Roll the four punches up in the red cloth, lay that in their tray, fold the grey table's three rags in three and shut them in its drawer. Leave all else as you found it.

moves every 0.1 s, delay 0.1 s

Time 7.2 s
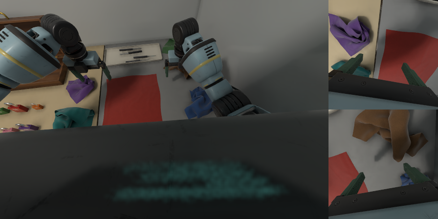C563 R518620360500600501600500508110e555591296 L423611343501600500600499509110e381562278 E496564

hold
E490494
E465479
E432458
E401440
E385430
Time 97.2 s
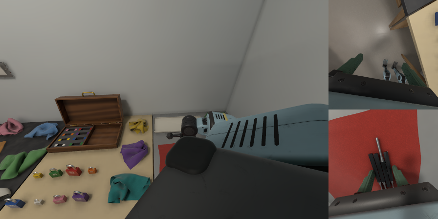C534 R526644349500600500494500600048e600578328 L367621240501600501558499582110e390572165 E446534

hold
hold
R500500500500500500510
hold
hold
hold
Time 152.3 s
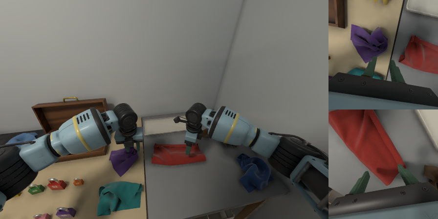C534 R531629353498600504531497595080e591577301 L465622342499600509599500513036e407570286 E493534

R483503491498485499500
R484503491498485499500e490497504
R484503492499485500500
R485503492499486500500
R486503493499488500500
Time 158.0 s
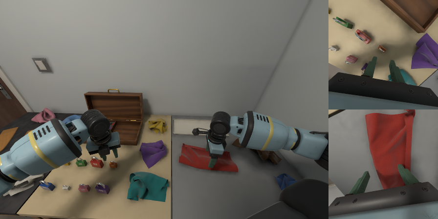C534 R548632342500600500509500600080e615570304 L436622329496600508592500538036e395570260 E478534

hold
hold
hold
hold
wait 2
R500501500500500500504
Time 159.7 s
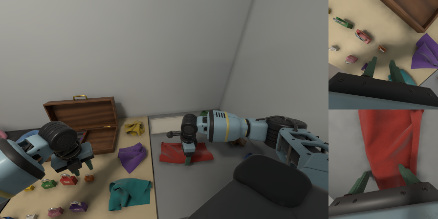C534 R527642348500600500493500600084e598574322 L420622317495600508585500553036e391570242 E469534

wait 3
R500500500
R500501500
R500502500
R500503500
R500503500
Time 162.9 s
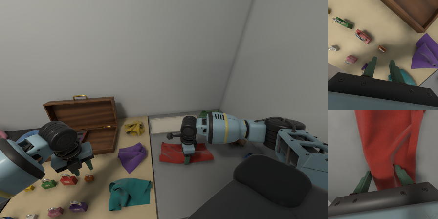C534 R527644349500600500494500600066e598575322 L420622317495600508585500553036e391570242 E469534

hold
R500500500500500500497
hold
R500500500500500500497
hold
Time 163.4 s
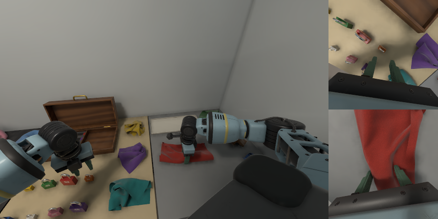C534 R527644349500600500494500600060e598575322 L420622317495600508585500553036e391570242 E469534

R500501500500500500497
hold
R500500500500500500497
hold
R500500501500500500497
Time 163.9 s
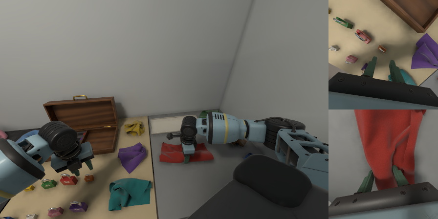C534 R527644348500600500494500600051e598575322 L420622317495600508585500553036e391570242 E469534

hold
R500500500500500500497
hold
hold
hold
R500500500500500500494
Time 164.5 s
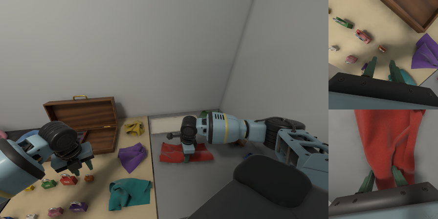C534 R527644349500600500494500600048e598575322 L420622317495600508585500553036e391570242 E469534

hold
hold
hold
hold
R500500501
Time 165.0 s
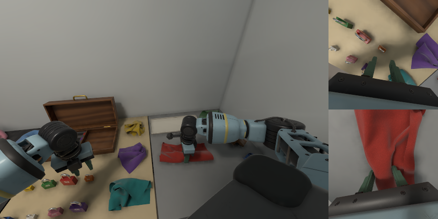C534 R527644349500600500494500600048e598575322 L420622317495600508585500553036e391570242 E469534

R500498501501500500494
R500495501
R499493501500500500500
R499493501
R500493501
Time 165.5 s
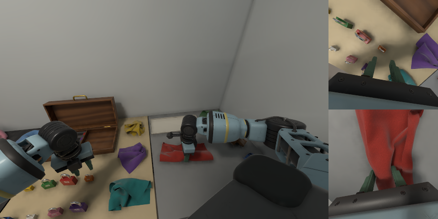C534 R527643349500600500494500600044e598574322 L420622317495600508585500553036e391570242 E469534

R500493501
R500494501
hold
R500498500
hold
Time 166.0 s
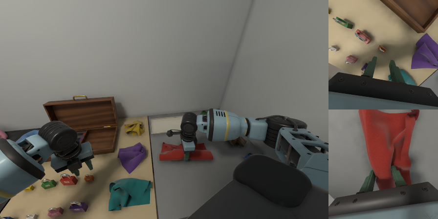C534 R527640349500600500494500600044e598574322 L420622317495600508585500553036e391570242 E469534

hold
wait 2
R500498501
R499496502
R498491505
R498487508
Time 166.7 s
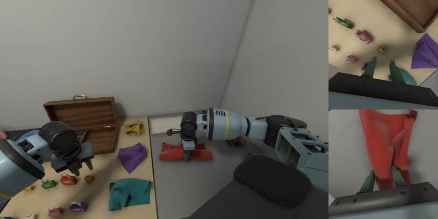C534 R526639350500600500494500600044e598573322 L420622317495600508585500553036e391570242 E469534

R498485512
R497486516501499500500
R496490524502498500500
R494495530503498500500
R494497534504498500500
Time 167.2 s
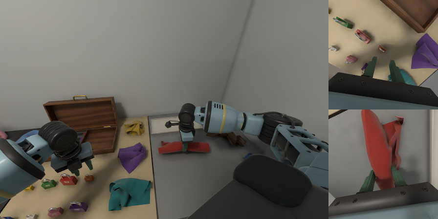C534 R525633359500600502492498600044e595572325 L420622317495600508585500553036e391570242 E469534

R494498536504498501500
R495498538504498501500
R494498537504498500500
R494498537504497500500
R494498537505497501500
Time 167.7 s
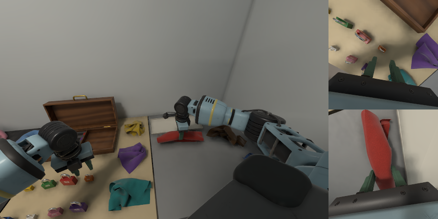C534 R522632379499600508488492599044e585573328 L420622317495600508585500553036e391570242 E469534

R495499536505498501500e480496507
R495500535505499501500
R495501532506499501500
R495504529507499501500
R495504526507500501500
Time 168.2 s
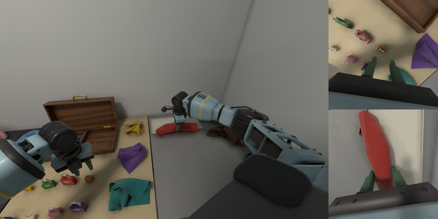C534 R519633397497599517485483597044e574572332 L420622317495600508585500553036e391570242 E469534

R495505524507500501500
R496506520505500501500
R497507517503500500500
R497507515502500500500
R497507513
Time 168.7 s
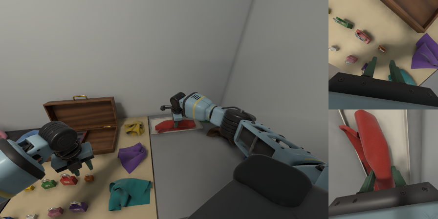C534 R517637409496597525485475596044e565574333 L420622317495600508585500553036e391570242 E469534

R498507512
R498506511
R499504507
R499501503
R500500501
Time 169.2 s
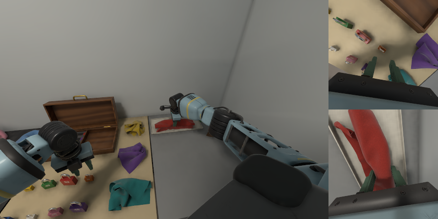C534 R516640414496597525485474595044e554574333 L420622317495600508585500553036e391570242 E469534

hold
hold
hold
R500499501
hold
R499498503
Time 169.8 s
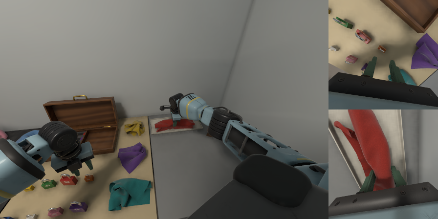C534 R516640414496597526485474595044e553574333 L420622317495600508585500553036e391570242 E469534

R499498504
R499498506
R499499506
R499498504502500501500
R500498502504501501500
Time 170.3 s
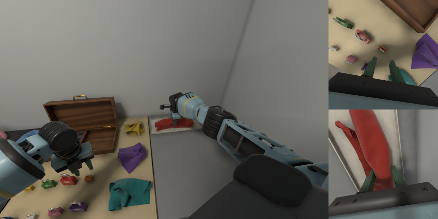C534 R516640417496597525485474596044e547572333 L420622317495600508585500553036e391570242 E469534

R502499499505501501500
R501499497505500501500
R501500496505499501500
R500499496505499501500
R500499497504500501500
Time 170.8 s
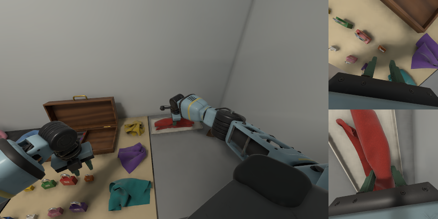C534 R516640416495594534486466593044e558575333 L420622317495600508585500553036e391570242 E469534

R500499498
hold
hold
hold
hold
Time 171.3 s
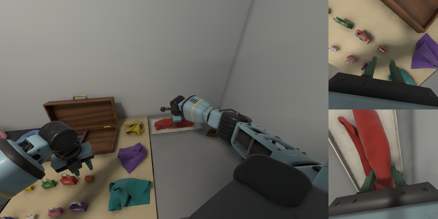C534 R516640415494593537486463592044e562576332 L420622317495600508585500553036e391570242 E469534

R500500500
R500501500
R500502500
R500502500
R500499500
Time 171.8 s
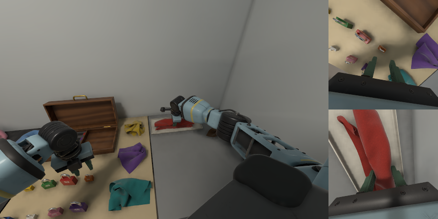C534 R516640416494593537486463592044e562576332 L420622317495600508585500553036e391570242 E469534

hold
hold
hold
hold
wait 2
R500499501500500500514
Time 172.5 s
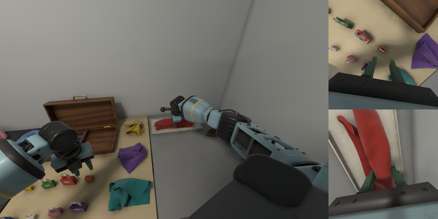C534 R516640415494593537486463592044e562576332 L420622317495600508585500553036e391570242 E469534

R500498503
R499498503
R499499503
hold
hold
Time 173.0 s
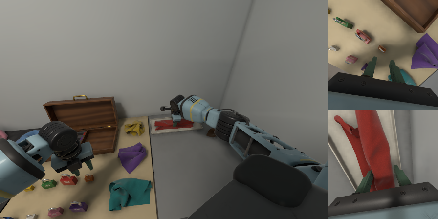C534 R516639417494593537486463592058e560575333 L420622317495600508585500553036e391570242 E469534

hold
R500498500
R500496499
R501492497
R501488495
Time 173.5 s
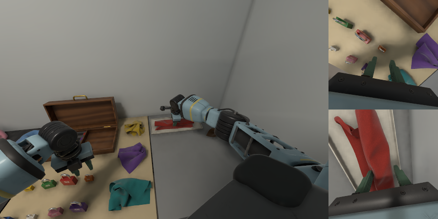C534 R516639417494593537486463592058e560575333 L420622317495600508585500553036e391570242 E469534

R502485494
R501484494
R502484493500501500500
R503484493500502501500
R509487493500506502500
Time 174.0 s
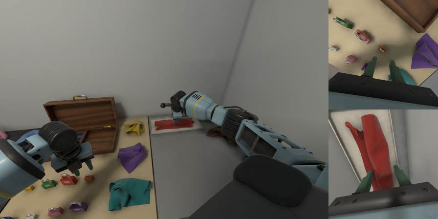C534 R516631414494593537487462592058e567573333 L420622317495600508585500553036e391570242 E469534

R514490493500510503500
R519493493500512505500
R521493493500514506500
R522494492500515506500
R522494492500516506500
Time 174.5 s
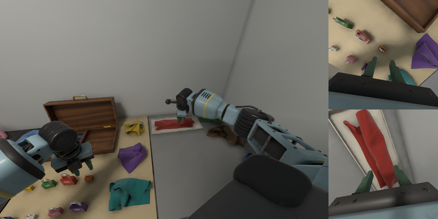C534 R524625410494592539507462592058e579572331 L420622317495600508585500553036e391570242 E469534

R522494493500516506500
R522494493501515506500
R522494492501515506500
R522494492500515506500
R522493493500515506500
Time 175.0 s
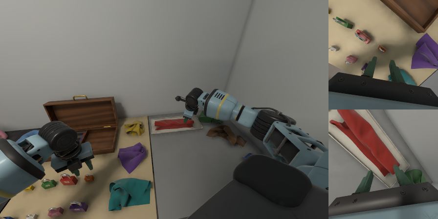C534 R536622406495591541537463585058e592571327 L420622317495600508585500553036e391570242 E469534

R521494493500515506500
R520494493500515505500e518491492
R518495494500513505500
R513496496500509504500
R508499497500505502500
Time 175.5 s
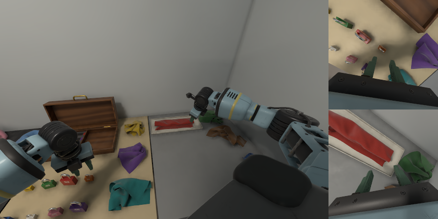C534 R547619402497590543562468572058e601567322 L420622317495600508585500553036e391570242 E469534

hold
hold
hold
R498500501499499499520
R496501502499497499500
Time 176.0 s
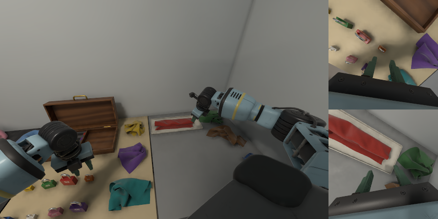C534 R549618401497590543566469569058e603567321 L420622317495600508585500553036e391570242 E469534

R490503504499493498500
R484505505499489496500
R480507507499486495500
R479507508498485495500
R478506508498485494500
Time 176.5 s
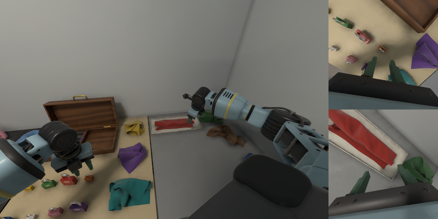C534 R542621404496592540550467580078e597569324 L420622317495600508585500553036e391570242 E469534

R478507508499485494500
R479507507499485495500
R479507508498485495500
R479507508498485494500
R478507508499485494500
